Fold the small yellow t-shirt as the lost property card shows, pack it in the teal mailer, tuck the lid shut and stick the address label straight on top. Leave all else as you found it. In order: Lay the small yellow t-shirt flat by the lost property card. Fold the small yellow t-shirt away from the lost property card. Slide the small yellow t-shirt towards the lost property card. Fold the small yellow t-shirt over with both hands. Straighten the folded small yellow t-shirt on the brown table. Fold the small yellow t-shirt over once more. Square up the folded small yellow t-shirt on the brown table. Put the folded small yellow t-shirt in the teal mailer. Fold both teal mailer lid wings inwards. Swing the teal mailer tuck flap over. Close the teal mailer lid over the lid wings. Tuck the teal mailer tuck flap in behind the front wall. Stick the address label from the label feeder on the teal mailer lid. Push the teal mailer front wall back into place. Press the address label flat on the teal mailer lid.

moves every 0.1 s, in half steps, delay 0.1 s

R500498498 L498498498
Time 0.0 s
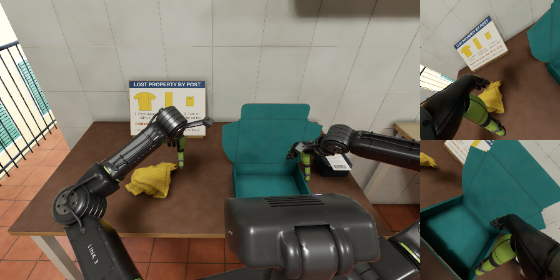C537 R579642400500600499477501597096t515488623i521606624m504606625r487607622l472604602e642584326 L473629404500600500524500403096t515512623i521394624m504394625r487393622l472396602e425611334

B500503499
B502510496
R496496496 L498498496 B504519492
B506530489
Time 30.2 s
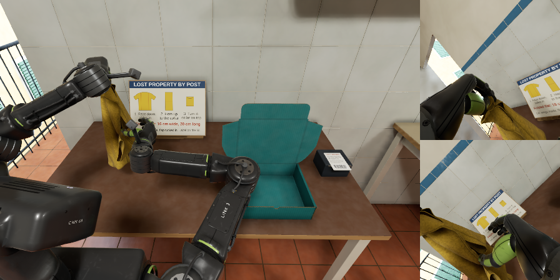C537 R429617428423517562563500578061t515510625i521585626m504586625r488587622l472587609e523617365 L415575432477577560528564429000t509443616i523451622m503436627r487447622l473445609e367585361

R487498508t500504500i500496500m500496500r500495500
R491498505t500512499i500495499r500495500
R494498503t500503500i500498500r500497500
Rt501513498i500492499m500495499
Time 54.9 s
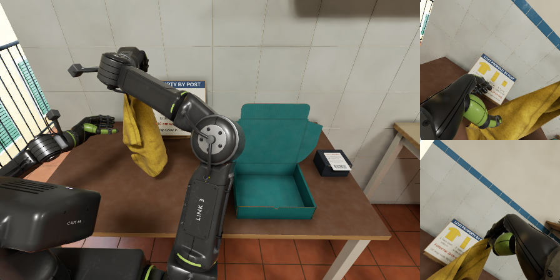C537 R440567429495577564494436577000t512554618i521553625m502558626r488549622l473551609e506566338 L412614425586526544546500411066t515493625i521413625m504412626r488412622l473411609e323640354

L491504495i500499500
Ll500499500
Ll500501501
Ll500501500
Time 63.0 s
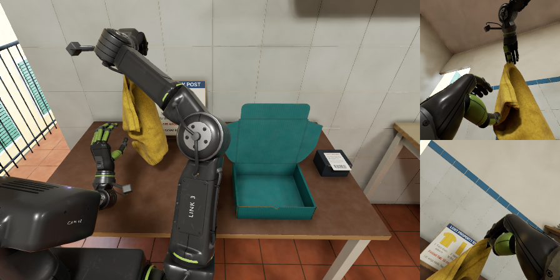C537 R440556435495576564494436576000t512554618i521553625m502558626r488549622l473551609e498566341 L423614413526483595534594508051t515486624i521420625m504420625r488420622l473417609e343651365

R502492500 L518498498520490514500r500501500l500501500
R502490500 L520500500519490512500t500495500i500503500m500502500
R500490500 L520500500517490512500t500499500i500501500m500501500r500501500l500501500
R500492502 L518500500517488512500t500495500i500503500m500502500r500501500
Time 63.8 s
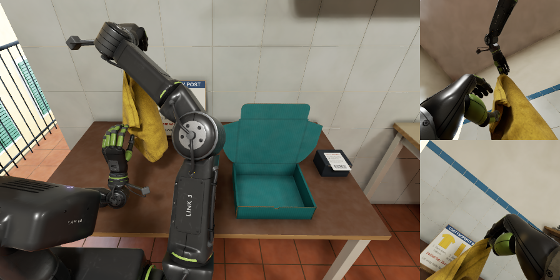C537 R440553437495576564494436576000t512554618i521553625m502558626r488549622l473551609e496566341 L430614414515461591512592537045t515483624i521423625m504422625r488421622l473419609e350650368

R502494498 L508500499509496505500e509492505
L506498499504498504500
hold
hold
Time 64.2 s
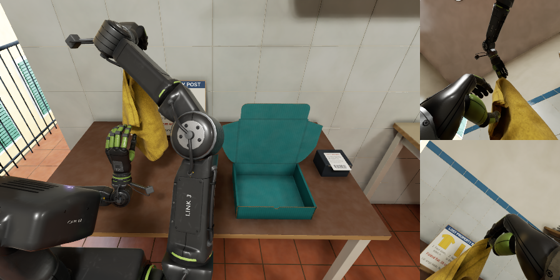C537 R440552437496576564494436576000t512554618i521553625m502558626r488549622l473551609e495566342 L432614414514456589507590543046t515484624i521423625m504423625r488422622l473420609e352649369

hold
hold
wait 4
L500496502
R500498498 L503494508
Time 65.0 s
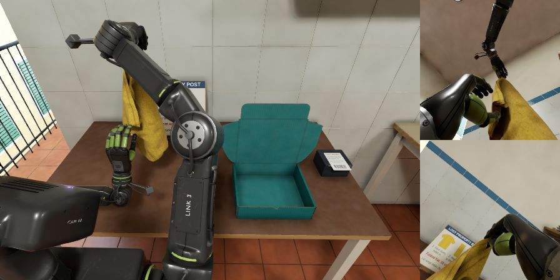C537 R440552437496576564494435576000t512554618i521553625m502558626r488549622l473551609e496566342 L432614414514456589506590543046t515484624i521423625m504423625r488422622l473420609e352649369

L504492514
L506490517
L506488517
L504488518500498498500
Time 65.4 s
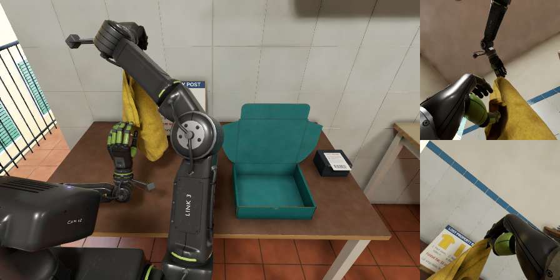C537 R440552437496576564494436576000t512554618i521553625m502558626r488549622l473551609e495566342 L433613418514456589506590543046t515484624i521423625m504423625r488422622l473420609e353648370

L502488518
L504486516500500500500
L504484516
L504484514
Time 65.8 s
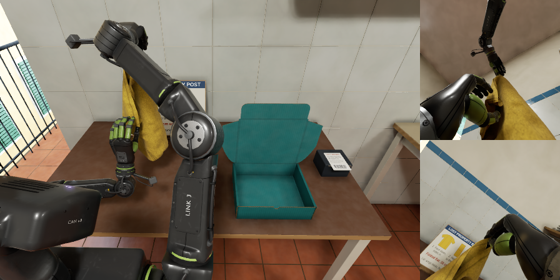C537 R440552437496576564494436576000t512554618i521553625m502558626r488549622l473551609e495566342 L434611422513456589507590543046t515484624i521423625m504423625r488422622l473420609e355647371

L501486510
L501490506
hold
L500496500
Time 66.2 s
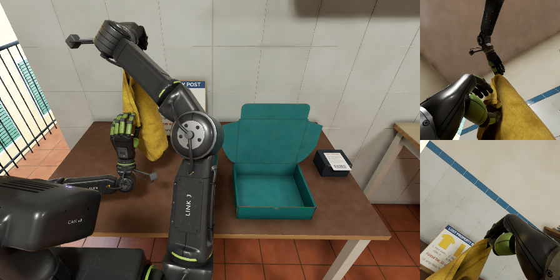C537 R440552437496576564494435576000t512554618i521553625m502558626r488549622l473551609e495566342 L434608424513456589507590543046t515484624i521423625m504423625r488422622l473420609e356646371

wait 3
Lr500505500l500505500
Lt500489498i500506499m500503499r500507500l500507500
Lt500497500i500503500m500503500r500503500l500503500
Lt501485498i500508499m500505499r500503500l500503500
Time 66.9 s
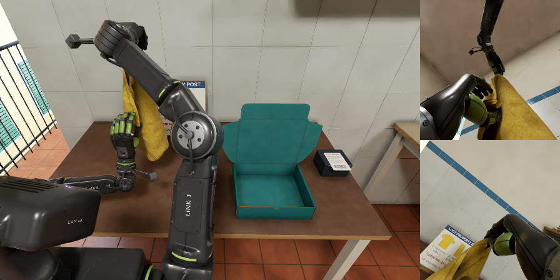C537 R440552437496576564494435576000t512554618i521553625m502558626r488549622l473551609e495566342 L434608424513456589507590543046t515483624i521423625m504423625r488424622l473422609e356646371

Lt500500501i500502500m500504500
Lt500492499i500505500r500504500l500504500
Lt502479493i499512497m500507498r500505500l500505500
Lt503469488i499517495m500509497r500505500l500505500
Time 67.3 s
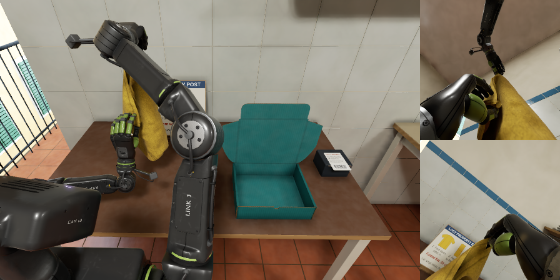C537 R440552437496576564494435576000t512554618i521553625m502558626r488549622l473551609e495566342 L434608424513456589507590543030t515474624i521430625m504428625r488429622l473427609e356646371

Lt503474489i499515495m500509497r500505500l500504500
Lt501489496i500508498m500506499r500505500l500505500
Lt501490497i500510498
Lt502486494i500513496m500505500r500503500l500504500
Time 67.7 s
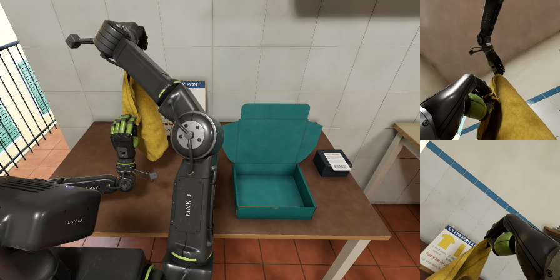C537 R440552437496576564494435576000t512554618i521553625m502558626r488549622l473551609e495566342 L434608424513456589507590543000t517453617i520440623m504437622r488435622l472432609e356646371

Lt502481490i499517494m500507499r500504500l500504500
Lt503478488i499520493m501508498r500504500l500504500
Lt503477487i499521492m501508498r500504500l500503500
Lt504475485i500523491m501508497l500503500
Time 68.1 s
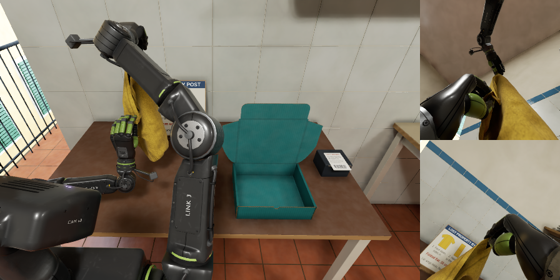C537 R440552437496576564494435576000t512554618i521553625m502558626r488549622l473551609e495566342 L434608424513456589507590543000t517452619i520439624m504441623r488440622l472438609e356646371

Lt504474484i500524490m500509497r500503500l500503500
Li501525490
Lt503473483m500510496r500502500l500502500
Lt503477485m500508497r500503500l500503500
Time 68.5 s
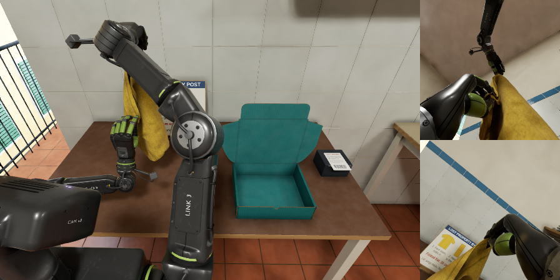C537 R440552437496576564494435576000t512554618i521553625m502558626r488549622l473551609e495566342 L434608424513456589507590543000t517448617i528442624m504444623r488444622l472442609e356646371

Li492522490
Lt504476485
Li493523490m501509497r500502499l500501500
hold
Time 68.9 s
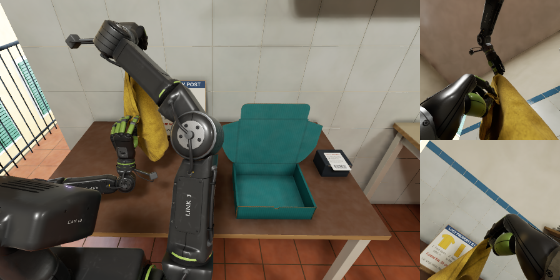C537 R440552437496576564494435576000t512554618i521553625m502558626r488549622l473551609e495566342 L434608424513456589507590543000t516448618i526442625m503445623r488446622l472445609e356646371

Lt505476484i494525489l500501500
Lt506475484i496527488m502510496r500501500l500502500
Lm502510495
Lt506474483r500501500
Li496528487m501511495r500502500l501501500
hold
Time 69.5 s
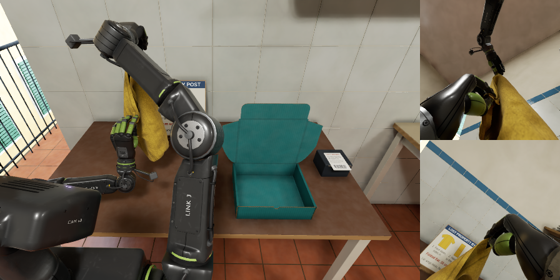C537 R440552437496576564494435576000t512554618i521553625m502558626r488549622l473551609e495566342 L434608424513456589507590543000t515447619i523441626m504445624r488448621l472447609e356646371

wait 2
R501498494 L495498494496504498500
R503500492 L491496491492506497500e486492498
R505500487 L487494487485510496500
R506502485500498502500 L482494486481512494500
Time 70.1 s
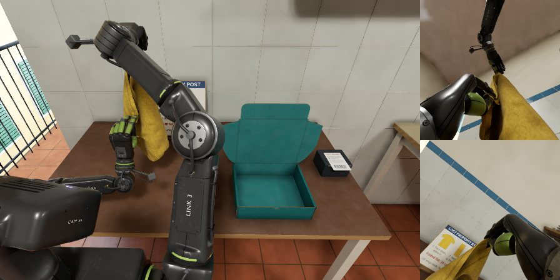C537 R440552436495576564494435576000t512554618i521553625m502558626r488549622l473551609e496566341 L433608424515459590509591540000t515447619i523441626m503445624r488450621l473447609e354645371

R508504483 L478492486479512494500
R508504483500498500500 L480492484479514494500
R508506481 L478490482479514492500
R508506481 L478490482479516492500
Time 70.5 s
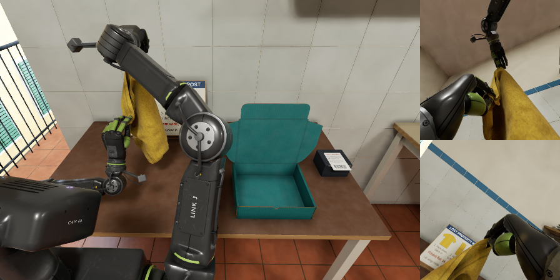C537 R442553434494576564494435576000t512554618i521553625m502558626r488549622l473551609e500566340 L429608422521470593515595527000t515447619i523441626m503445625r488450621l473447609e347645369

R510506481498498500500 L478488484479516494500
R510506479 L478490484477514495500
R509506477500498500500 L478488482477514493500e464482484
R511506477500498500500e522496483 L478488482479514492500
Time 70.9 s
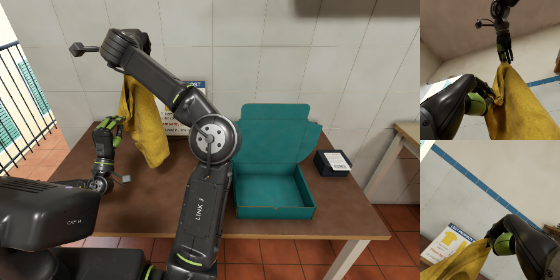C537 R443556430494577564493436576000t512554618i521552625m502558626r488549622l473551609e505565338 L424606418532486594523597507000t515447619i523441626m503445625r488450621l473447609e339643365

R511508477 L478486482479514494500
R511508477 L478486482477514495500
R511508477498498500500 L478486482477516493500
R515508476 L476484483477516493500
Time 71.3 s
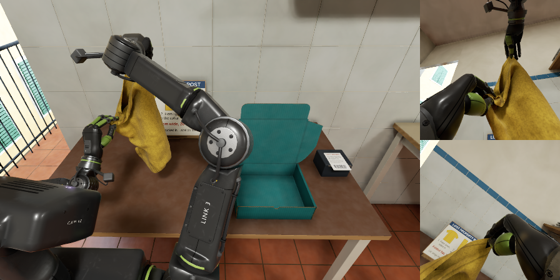C537 R446558425493577564492436576000t512554618i521552625m502558626r488549622l473551609e510565334 L420605415541500591527595488000t515447619i523441626m503445625r488450621l473447609e332639361

R515508474498498500500 L476482481479514494500
R515508472 L476480481479514494500
R515510470498498500500 L478478480477514495500
R517510470498498498500 L478478480477516493500e462466464
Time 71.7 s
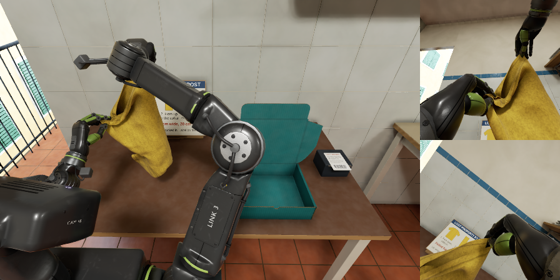C537 R449560420492577563491437577000t512554618i521552625m502558626r488549622l473551609e515565332 L415602411551512585530590470000t515447619i523441626m503445625r488450621l473447609e323635355

R517512470 L478478480477516493500
R515514468498498500500 L478478480477514495500t506474482l500501500
R515514468498498500500 L479476478477514495500
R514514466 L481478478477514493500
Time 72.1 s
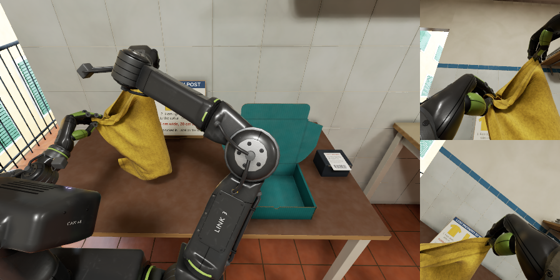C537 R452563414491578562490438578000t512554618i521552625m502558626r488549622l473551609e521566328 L410598407561523576530582451000t515447619i523441626m503445625r488450621l473448609e316628347

R510514465496498498500 L481480478479514492500
R510516465e526514499 L483480478479514494500m502512494
R510518465496498500500 L483480476479514494500
R510522465494498501500 L485480475479514494500
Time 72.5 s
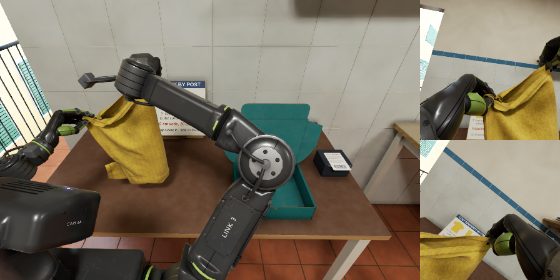C537 R454567407491579560488439579000t512554618i521552625m502558626r488549622l473551609e527568326 L407594402570531564528571436000t515447619i523441626m503445625r488450621l473448609e310624338

R510522463494498499500 L487482475477514495500
R508526461496498498500e524516495 L489482473477514495500
R507528459496498498500e526522501 L489482471479514494500
R509530459494498499500e524518497 L489482471479514494500
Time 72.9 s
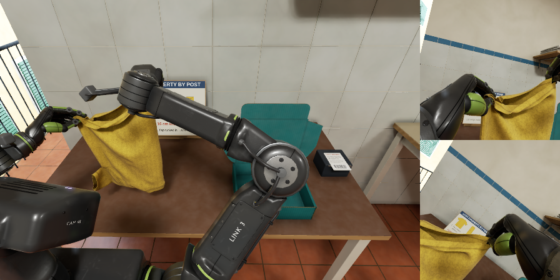C537 R455572399490581557487442580000t512554618i521552625m502558626r488549622l473551609e532571324 L404591396578536551524559422000t515447619i523441626m504444625r488450621l473448609e307621331

R509530459494496499500 L491482471479516492500
R507530457494496499500 L492480469479516492500
R506528461e518514496 L493482471481514494500
R504526465496498500500e515516504 L495486474483510496500
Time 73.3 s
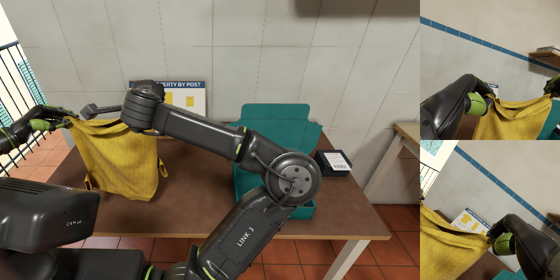C537 R457579390490583554485445582000t512554618i521552624m502558626r488549622l473551609e537574323 L402587390585539536517545412000t515447619i523441626m504444625r488450621l473448609e305619326

R505522473496498500500e513514505 L498490480486508498500
R504516481 L498492486490506497500
R503508490498500498500 L499494492496504498500
L500496498498502500500
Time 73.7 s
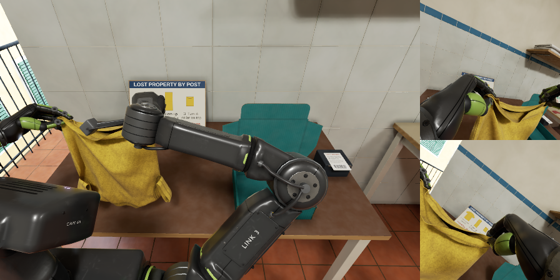C537 R458584384489584552484446583000t512554618i521552624m502558626r488549622l473551609e540577323 L401585385588539527513535407000t515447619i523441626m504444625r488450621l473448609e304618324

L502498500
hold
hold
hold
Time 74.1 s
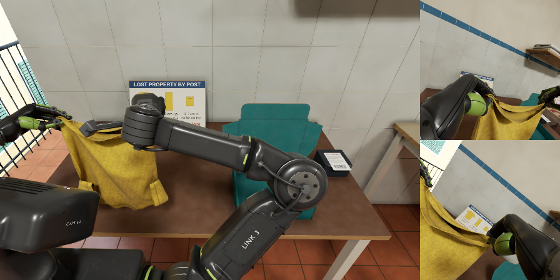C537 R458585384490585552484447583000t512554618i521552624m502558626r488549622l473551609e540577323 L401585385588540526512534407000t515447619i523441626m504444625r488450621l473448609e304618324

hold
hold
hold
hold
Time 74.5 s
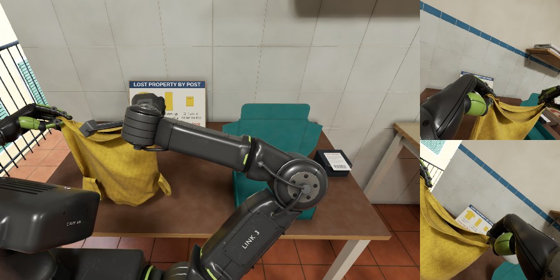C537 R458584384490585552484447583000t512554618i521552624m502558626r488549622l473551609e540577323 L401585385588540526512534407000t515447619i523441626m504444625r488450621l473448609e304618324

hold
L502500502
hold
hold
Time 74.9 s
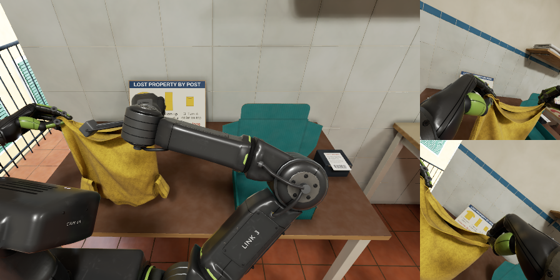C537 R458584384490585552484447583000t512554618i521552624m502558626r488549622l473551609e540577323 L401585385588540526512535407000t515447619i523441626m504444625r488450621l473448609e304618324

L500498500
hold
hold
hold
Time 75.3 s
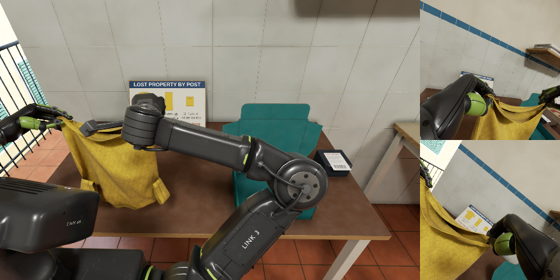C537 R458584384490585552484447583000t512554618i521552624m502558626r488549622l473551609e540577323 L401585385588540526512534407000t515447619i523441626m504444625r488450621l473448609e304618324

hold
hold
hold
hold
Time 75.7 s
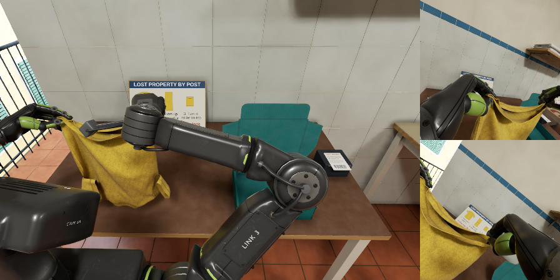C537 R458584384490585552484447583000t512554618i521552624m502558626r488549622l473551609e540577323 L401585385588540526512534407000t515447619i523441626m504444626r488450621l473448609e304618324

hold
hold
hold
hold
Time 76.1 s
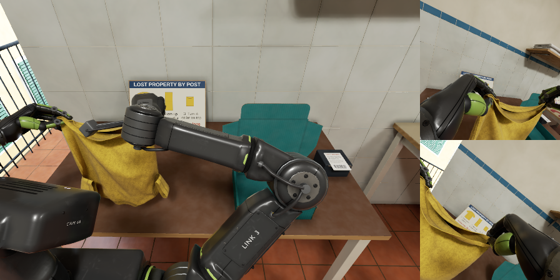C537 R458584384490585552484447583000t512554618i521552624m502558626r488549622l473551609e540577323 L401585385588540526512534407000t515447619i523441626m504444626r488450621l473448609e304618324

hold
hold
hold
hold
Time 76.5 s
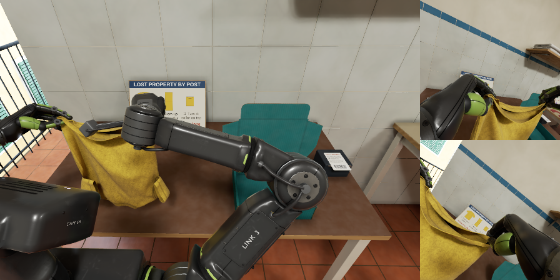C537 R458584384490585552484447583000t512554618i521552624m502558626r488549622l473551609e540577323 L401585385588540526512534407000t515447619i523441626m504444626r488450621l473448609e304618324

hold
hold
hold
hold
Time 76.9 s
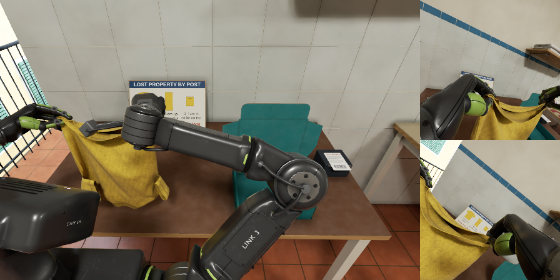C537 R458584384490585552484447583000t512554618i521552624m502558626r488549622l473551609e540577323 L401585385588540526512534407000t515447619i523441626m504444626r488450621l473448609e304618324

hold
hold
hold
hold
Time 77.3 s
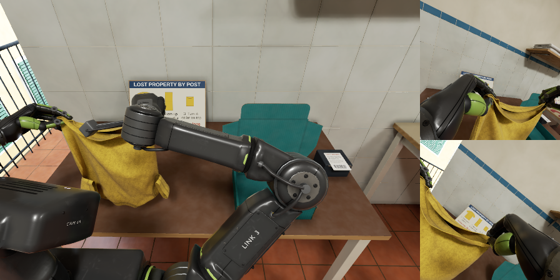C537 R458584384490585552484447583000t512554618i521552624m502558626r488549622l473551609e540577323 L401585385588540526512534407000t515447619i523441626m504444626r488450621l473448609e304618324

hold
hold
hold
hold
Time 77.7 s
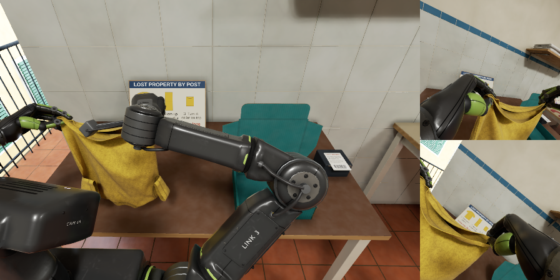C537 R458584384490585552484447583000t512554618i521552624m502558626r488549622l473551609e540577323 L401585385588540526512534407000t515447619i523441626m504444626r488450621l473448609e304618324

hold
hold
hold
hold
